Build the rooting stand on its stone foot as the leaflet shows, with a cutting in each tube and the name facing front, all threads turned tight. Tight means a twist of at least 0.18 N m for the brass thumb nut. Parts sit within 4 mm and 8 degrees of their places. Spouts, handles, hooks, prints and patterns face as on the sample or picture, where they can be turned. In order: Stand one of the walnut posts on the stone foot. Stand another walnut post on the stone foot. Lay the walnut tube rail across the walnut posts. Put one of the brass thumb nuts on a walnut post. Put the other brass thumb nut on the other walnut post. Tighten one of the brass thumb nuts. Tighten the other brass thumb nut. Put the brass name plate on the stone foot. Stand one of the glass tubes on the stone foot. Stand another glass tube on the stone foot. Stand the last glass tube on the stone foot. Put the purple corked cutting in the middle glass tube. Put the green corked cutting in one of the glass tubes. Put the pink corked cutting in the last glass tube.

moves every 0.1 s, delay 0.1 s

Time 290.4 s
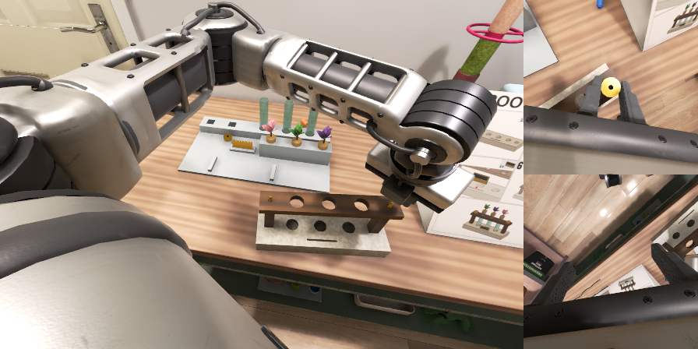C549 R572543252500600500423500564110e613505195 L557584310532591528567500426026e482534337 E540549

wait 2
L500500500
L500501500
L500502500501500500500
L500503499501500499500
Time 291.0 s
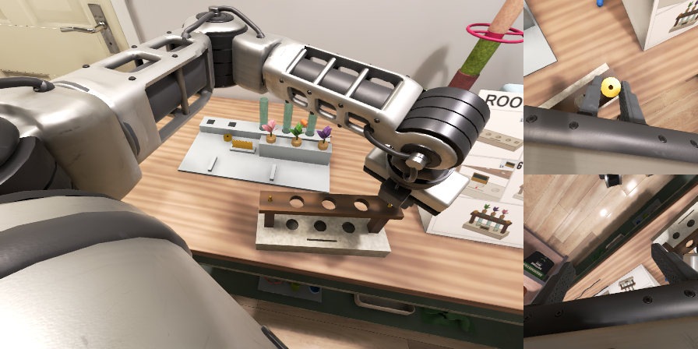C549 R572543252500600500423500564110e613505195 L557585310532590529567500426026e482534337 E540549

L500503499501500499500
L499504500
L500505500
L500505500
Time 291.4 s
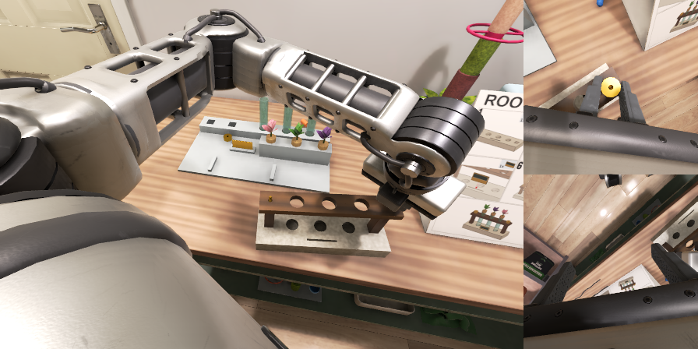C549 R572543252500600500423500564110e613505195 L557587310532590530567501426026e482535337 E540549

L500504500
L500504500
L500504500
hold
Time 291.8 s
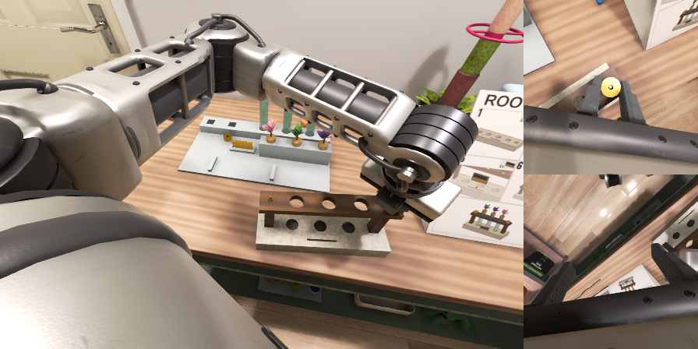C549 R572543252500600500423500564110e613505195 L557589310532590530567500426025e482536337 E540549

hold
L500500500
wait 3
L500500500500500500510
hold
hold
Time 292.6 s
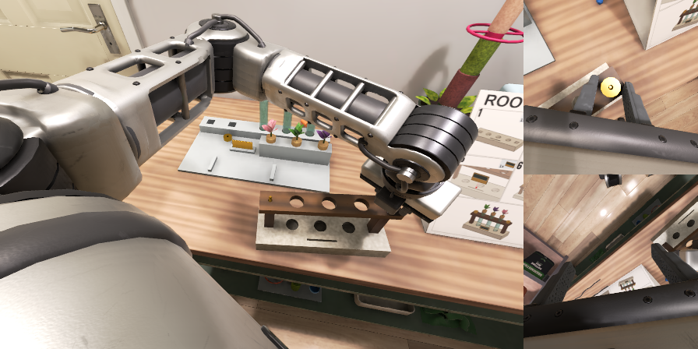C549 R572543252500600500423500564110e613505195 L557589310532590530567500426035e482536337 E540549

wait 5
L501500501
hold
hold
L500497499
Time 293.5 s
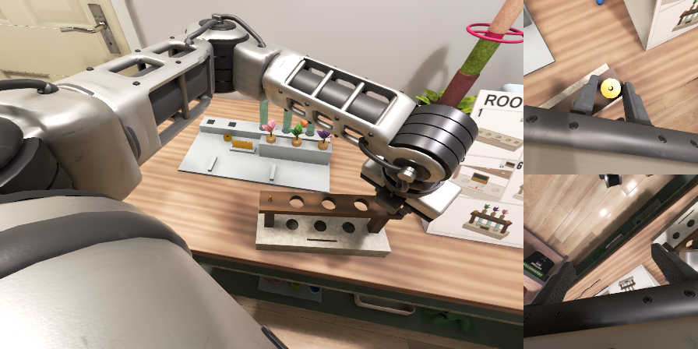C549 R572543252500600500423500564110e613505195 L557589310532590530567500426035e482536337 E540549

L499493499
L499487500
L498482501500500500509
L493476505500498501500
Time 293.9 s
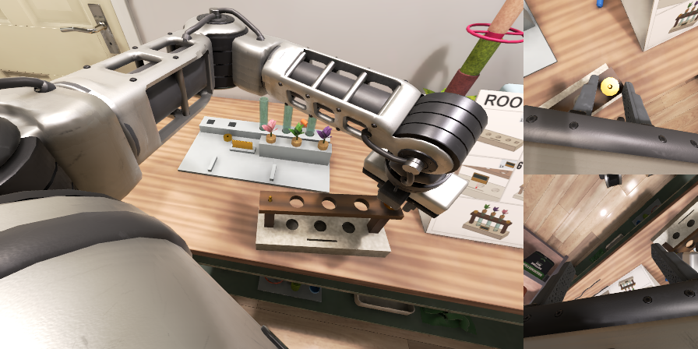C549 R572543252500600500423500564110e613505195 L557584310533590530567500426035e482534337 E540549

L484475512499497502500
L469485522497494503500
L457498531496492504500
L451507535495491504500
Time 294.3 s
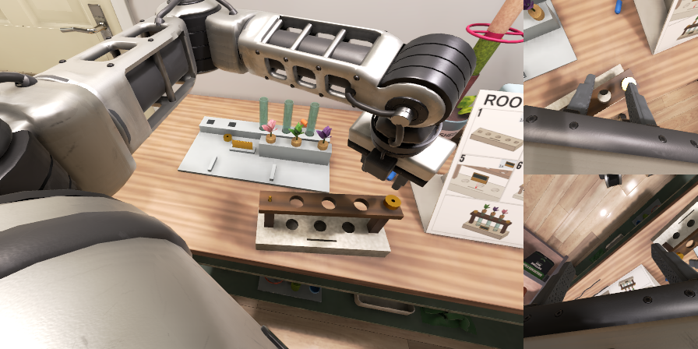C549 R572543252500600500423500564110e613505195 L547576317527592529572501430044e474530340 E540549

L450512536495490505500
L450514537495490505500e444500499
L450514537494490504500
L450513537494490504500
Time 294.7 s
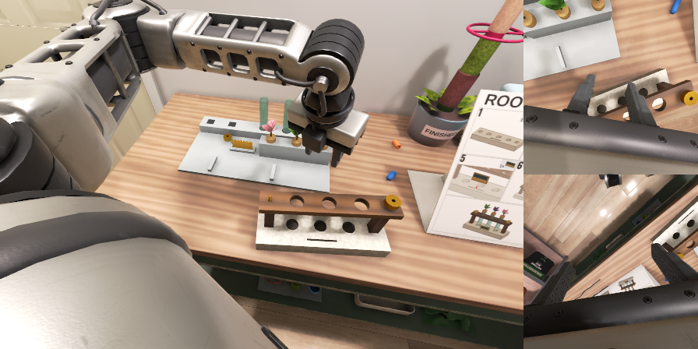C549 R572543252500600500423500564110e613504195 L524581333517595525581500442044e449531341 E540549

L451513538494490504500
L452514538494490504500
L453514539494490504500
L454513541494490503500
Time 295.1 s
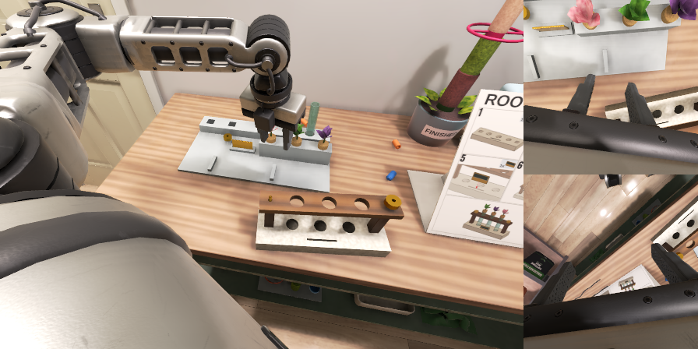C549 R572543252500600500423500564110e613504195 L500588352508598516590500457044e424532334 E540549

L456513542494490503500
L459514544494490503500
L462515546494490502500
L465518547494490502500e505500503
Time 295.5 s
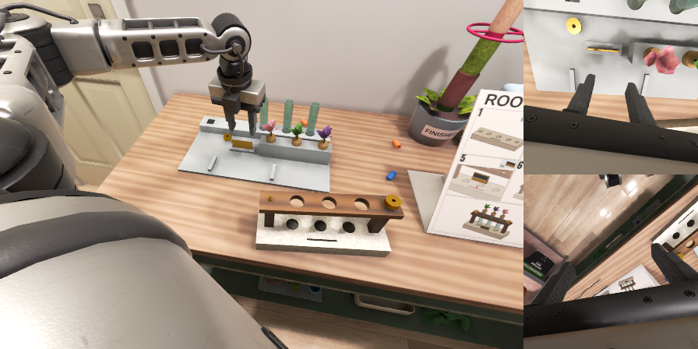C549 R572543252500600500423500564110e613504195 L483593369503600508595500469044e418533331 E540549

L470523544495491502500
L480528533497494502500
L489532520498496501500
L496527510
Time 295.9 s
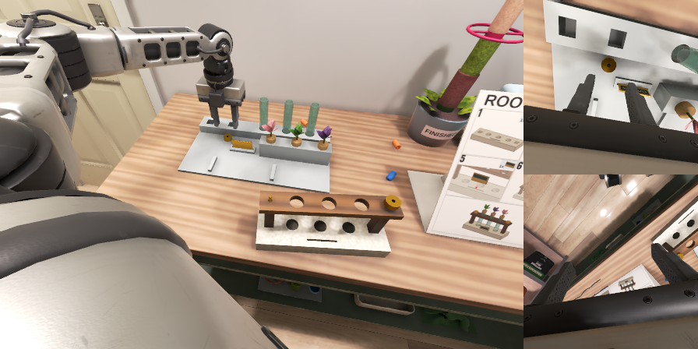C549 R572543252500600500423500564110e613505195 L471607386500600500598500481044e424536333 E540549

L500518503
L501509500
hold
hold
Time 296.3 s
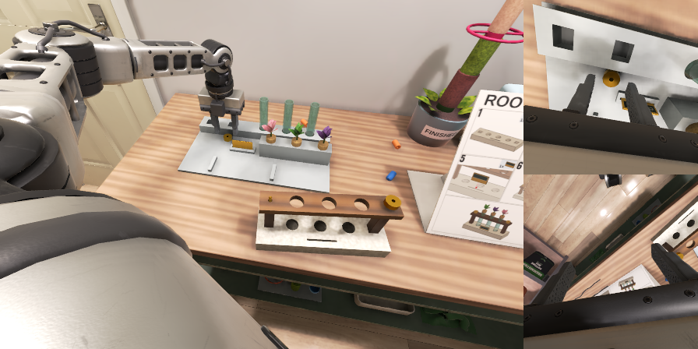C549 R572543252500600500423500564110e613505195 L471612387500600500598500482044e426538334 E540549

hold
L500506500
L501513501
L501515500499499501500
L500511500
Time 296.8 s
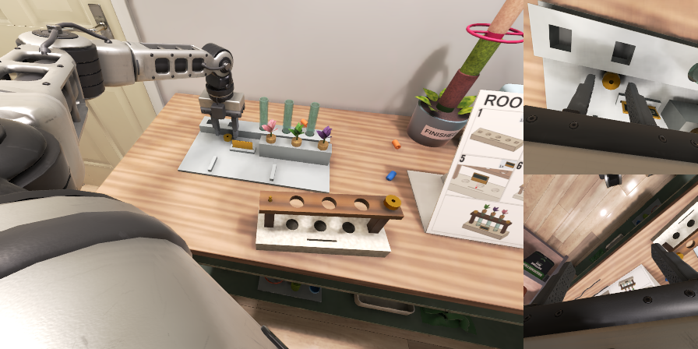C549 R572543252500600500423500564110e613505195 L471615387500600500598500482044e427539334 E540549

L500506500500500500500
hold
hold
L500500500500500500477
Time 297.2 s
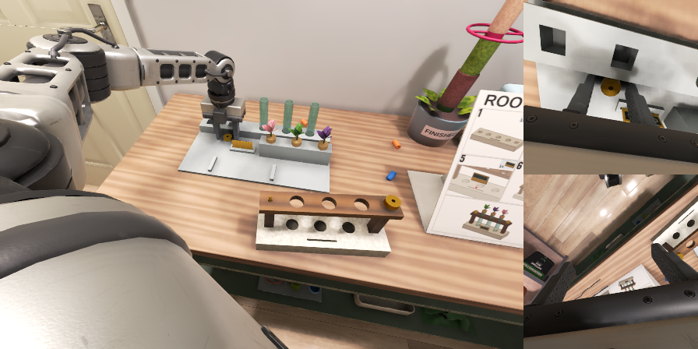C549 R572543252500600500423500564110e613505195 L471618387500600500598500482044e428540335 E540549

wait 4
L500500500500500500495
hold
hold
L500494500
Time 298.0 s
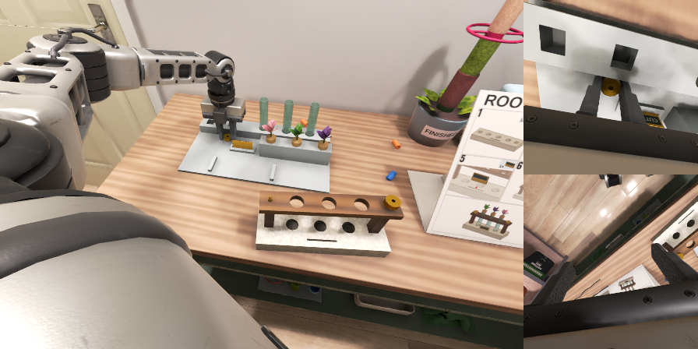C549 R572543252500600500423500564110e613505195 L471618387500600500598500482026e428540335 E540549

L500486499
L503474493
L507465484500499500500
L512463470
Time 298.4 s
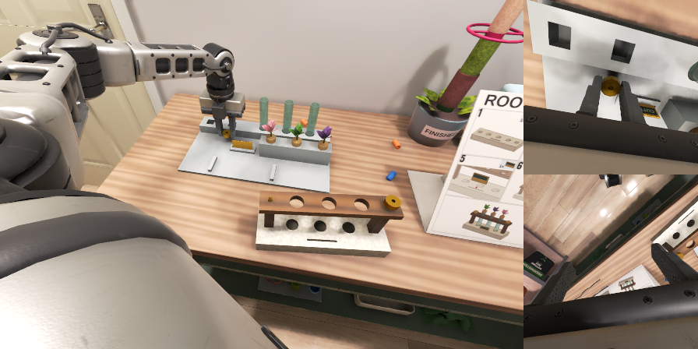C549 R572543252500600500423500564110e613505195 L472611386500600500598500482026e425538334 E540549

L517467457500498500500
L520472450499497500500
L521475447499497500500
L521477446499498500500
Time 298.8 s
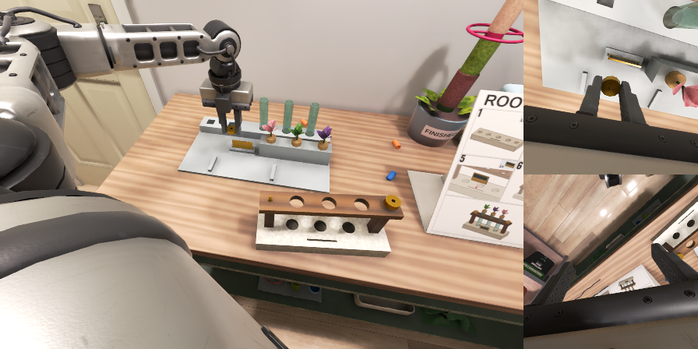C549 R572543252500600500423500564110e613505195 L480595366500600500599500486026e417533330 E540549

L521477446499498500500
L522477446499497500500e504493504
L523478446499497500500
L522478446499498500500
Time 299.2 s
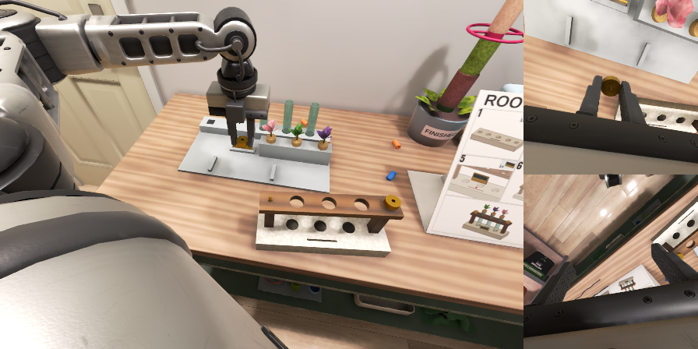C549 R572543252500600500423500564110e613505195 L489585342500600501599500490026e419530331 E540549

L522479446499498499500
L521484448499497500500
L519492453
L514507467499499500500
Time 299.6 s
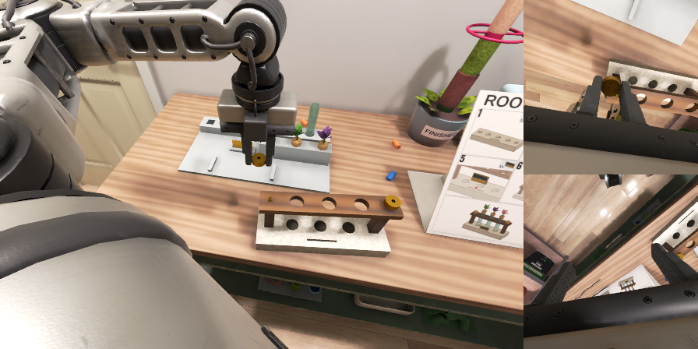C549 R572543252500600500423500564110e613505195 L497577322500600501600500493026e427529335 E540549

L508519480499499499500
L503521491e505506501
L501517497e501503500
L501509500
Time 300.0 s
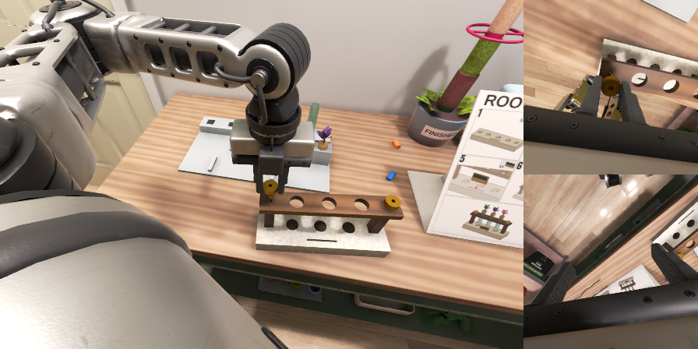C549 R572543252500600500423500564110e613505195 L501583312500600500600500495026e434531338 E540549

hold
hold
hold
L500501500
L500502500500500501500
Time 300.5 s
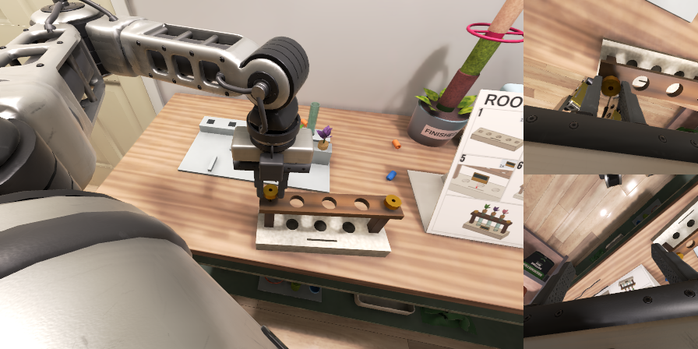C549 R572543252500600500423500564110e613504195 L502585312501600500600499494026e434532338 E540549

L499504500
L500505500
L500504500
L500504500
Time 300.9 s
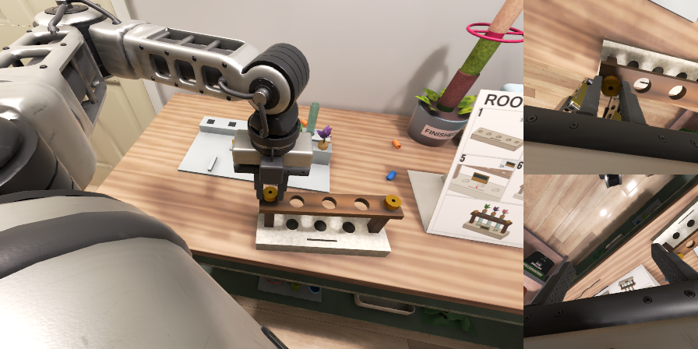C549 R572543252500600500423500564110e613504195 L502587312500600500600500494026e434532338 E540549

L500505500
L500505500
L500503500
hold
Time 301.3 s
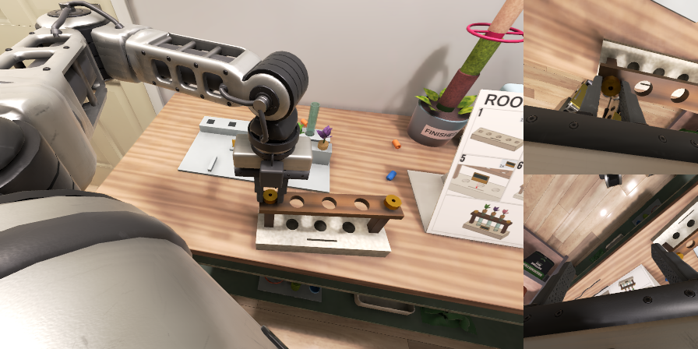C549 R572543252500600500423500564110e613504195 L502589312500600500600500495026e434533338 E540549

hold
R498503507500500500460
R496507515500500500460
R493512526500501500460
R491517536500502500474
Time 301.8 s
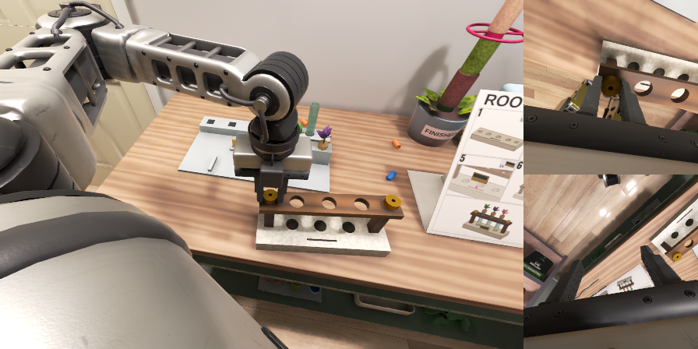C549 R571545257500600500423500564070e613504202 L502589312500600500600500494026e434533338 E540549

R488521544
R487523548500501500500e490502547
R487524550e487503546
R487524550501501500500e485507544
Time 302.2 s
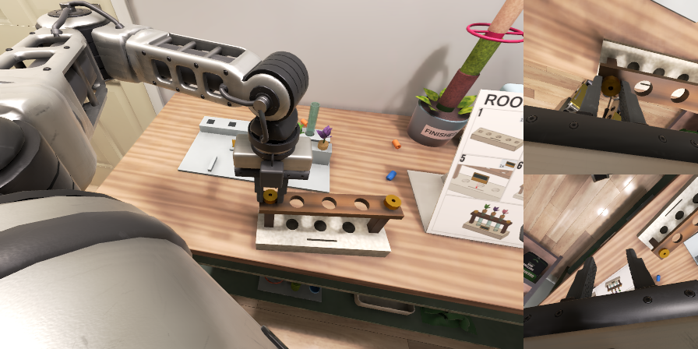C549 R565554276500600499424501565044e608506223 L502589312500600500600500494026e434533338 E540549

R487524550501502500500e482509543
R488525550
R488528547501501500500
R489532541501501500500
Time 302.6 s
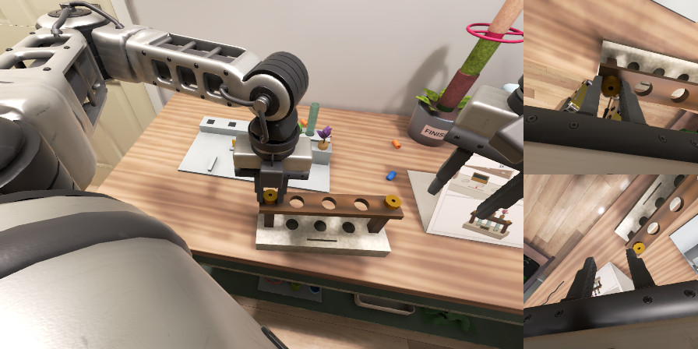C549 R559565298500600499426501567044e599511241 L502589312500600500600500494026e434533338 E540549

R493533529501501501500
R496532516
R499525507
R500517502
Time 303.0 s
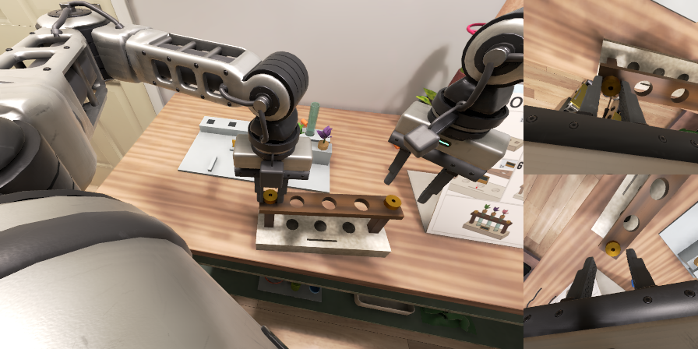C549 R557578309500600500426500568044e595517248 L502589312500600500600500494026e434533338 E540549

R500509500
hold
hold
hold
